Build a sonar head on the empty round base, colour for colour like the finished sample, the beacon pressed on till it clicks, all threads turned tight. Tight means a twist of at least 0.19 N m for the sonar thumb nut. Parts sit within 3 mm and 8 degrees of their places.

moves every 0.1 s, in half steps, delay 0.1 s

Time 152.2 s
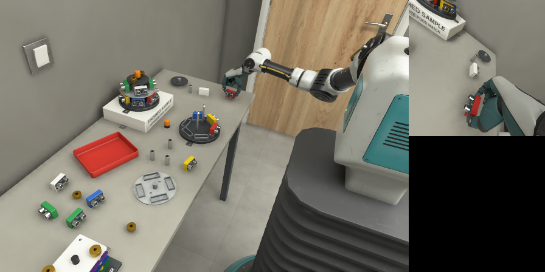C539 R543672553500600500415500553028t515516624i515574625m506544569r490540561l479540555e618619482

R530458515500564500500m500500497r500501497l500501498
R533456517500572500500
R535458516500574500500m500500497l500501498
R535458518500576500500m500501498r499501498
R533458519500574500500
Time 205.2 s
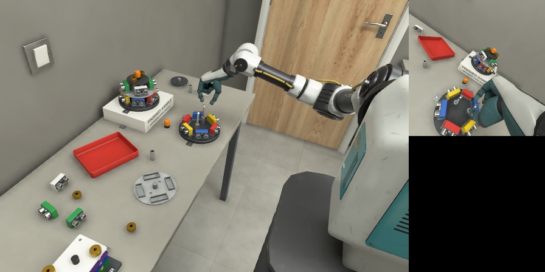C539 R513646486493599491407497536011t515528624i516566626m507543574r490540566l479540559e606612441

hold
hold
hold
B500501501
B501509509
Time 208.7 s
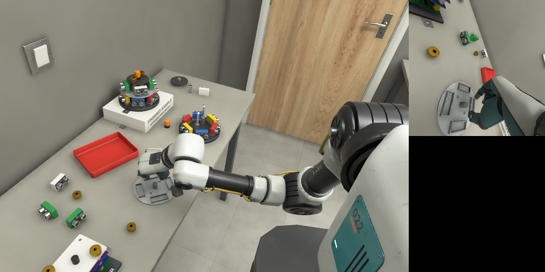C539 R474669406502591542400500505017t515525624i516569625m507543574r490540566l479539560e573642374

R500498498
hold
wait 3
R498498499
hold
hold
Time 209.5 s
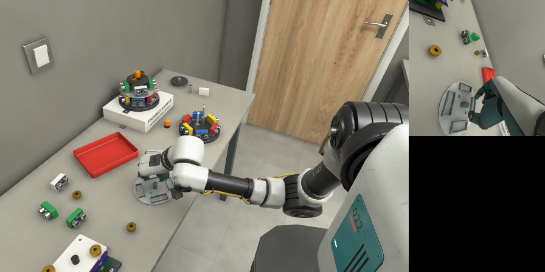C539 R474669406502590543400500504017t515525624i516569625m507543574r490540566l479539560e573642373

hold
R500510502
R499522506
R501530504
R500530500
R500528498
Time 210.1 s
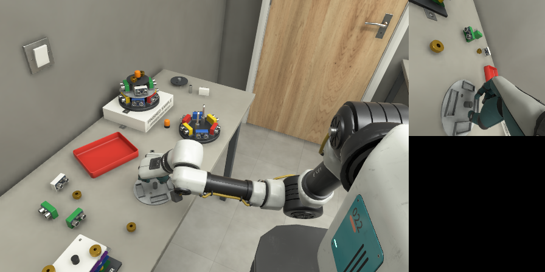C539 R474674407502591542400500504017t515525624i516569625m507543574r490540566l479539560e573643372

R500520498
R500510498
hold
hold
Rt500505500i500498500
hold
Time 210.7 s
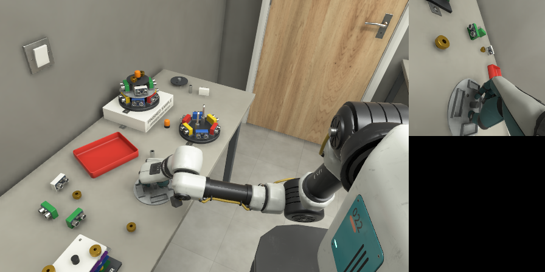C539 R474679407502590543400500504017t515525624i516569625m507543574r490540566l479539560e574643370

Rt500505500i499498500
Rt500504500i499498500
Rt500504500i500497500
hold
Rt500504500i500497500
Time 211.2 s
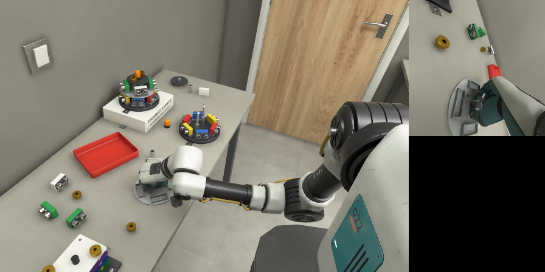C539 R474679407502590543400500504009t515531624i515566625m507543574r490540566l479539560e574643370

Rt500504500i500497500
Rt500504500
Rt500502500i500497500
Rt500502499i500499500
Rt501506498i501494499m500500498r500500499l500500499
Rt501510497i501491497m500500497r500500497l500500497
Rt501510497i502490497m500500497l501500497
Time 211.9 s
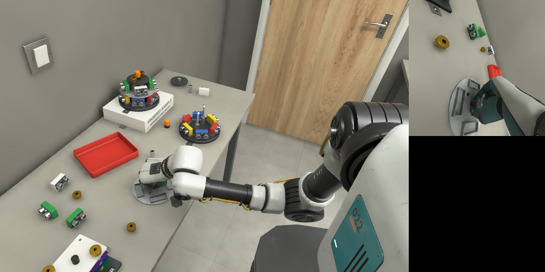C539 R474679407502590543400500504002t515536624i515563625m507543573r490540565l479539559e574643370

R501494498t501511497i502490497m500500497r500500497
R501480498m500500497r500500497l501501497
R500460498i501490497m500500497
R499438496m500500497r500500497l500500498
R498418490m500500497r500500497l500500498
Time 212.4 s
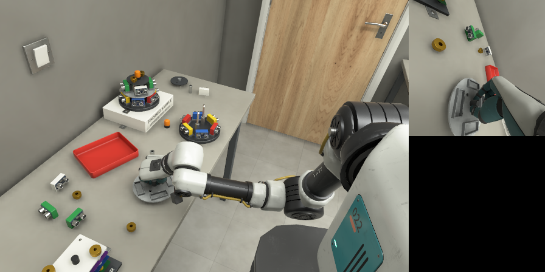C539 R474674407502590543400500504002t515536624i516562625m507543568r490540561l479540554e574643371

R494406477
R489398462m500500497r500501498l500501498
R487406456
R488420460
R490438469m500501498r499501499l500501499
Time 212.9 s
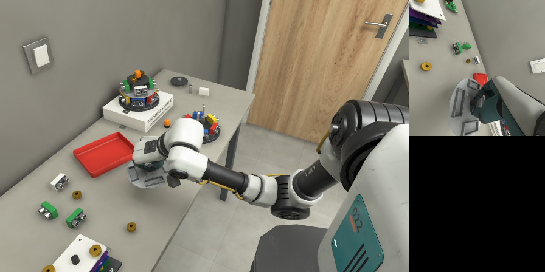C539 R472651400502590543400500504002t515536624i516562625m507544564r490541558l479540552e565643371

R495454479
R499476488
Rr500501499
hold
R500496498
hold
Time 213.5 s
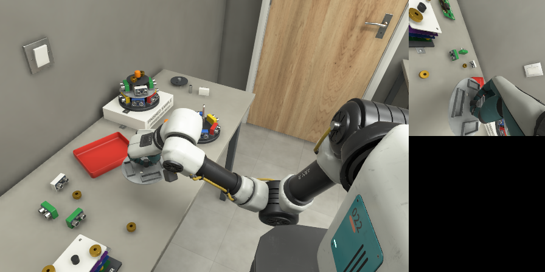C539 R471643397502590543400500504002t515536624i516562625m507545563r490542556l478541551e557644367

B500499500
B499496500
B497491500
B496485500
B495480500
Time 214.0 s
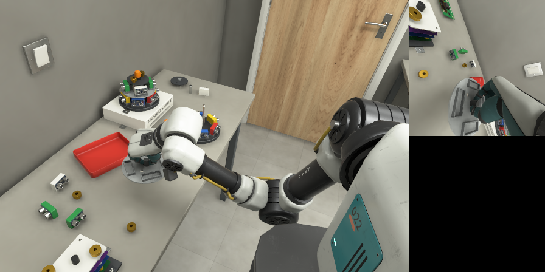C539 R471643398502590543400500504002t515536624i516562625m507545563r490542556l478541551e558643368

B494476499
B492471499
B492468500
B491464500
B490461499
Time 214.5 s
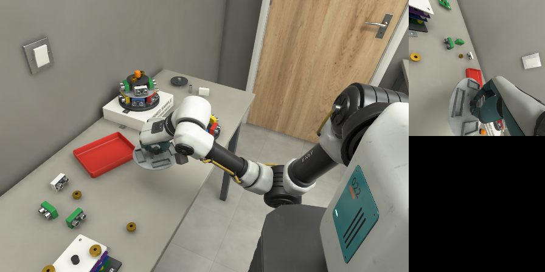C539 R477643414502590543400500504002t515536624i516562625m507545563r490542556l478541551e565643386

B489458499
B488457500
B488454500
B488454499
B488453499
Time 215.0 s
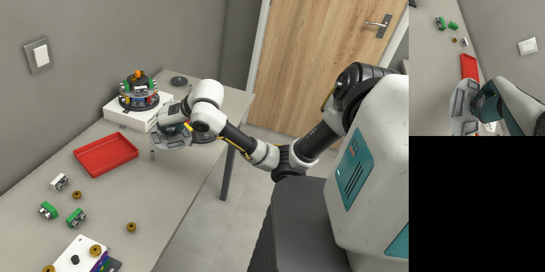C539 R485643434502590543400500505002t515536624i516562625m507545563r490542556l478541551e572643404

B487452499
B487452499
B488454499
B489456500
B489457500
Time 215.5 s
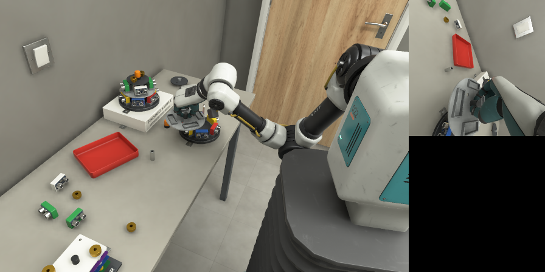C539 R496643460502591542400500505002t515536624i516562625m507545563r490542556l478541551e582643428

B489460499
B490463499
B491466500
B492470500
B493474499
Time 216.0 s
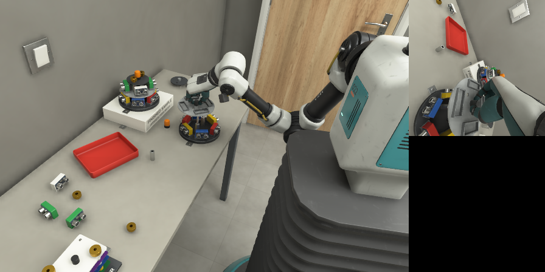C539 R504643480502591542400500505002t515536624i516562625m507545563r490542556l478541551e590644449

B495478499
B496483500
B497488500
B498493500
hold
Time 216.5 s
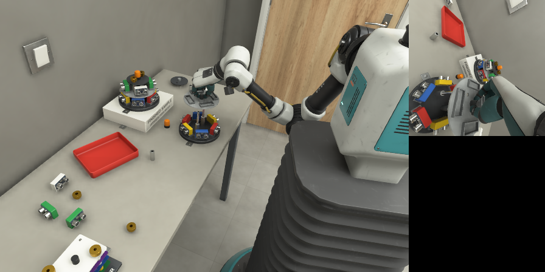C539 R508643491502591542400500505002t515536624i516562625m507545563r490542556l478541551e594644459

hold
hold
hold
hold
hold
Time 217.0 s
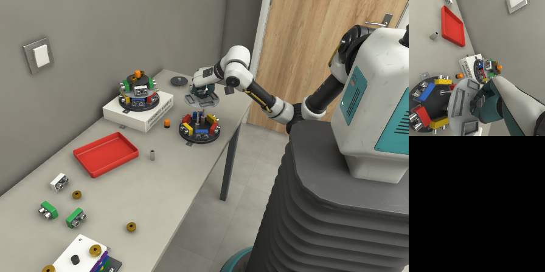C539 R508643491502590543400500505002t515536624i516562625m507545563r490542556l478541551e594644460

hold
hold
R498500482
R494504468
R495518470
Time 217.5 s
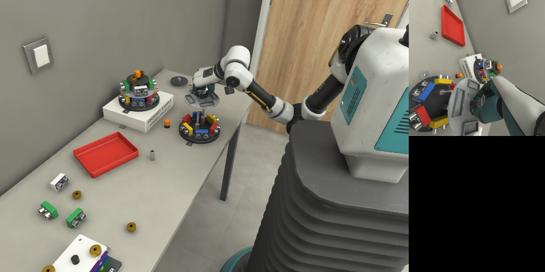C539 R508643490502590543400500505002t515536624i516562625m507545563r490542556l478541551e594644458

R498526482
R500520492
R501506498
hold
hold
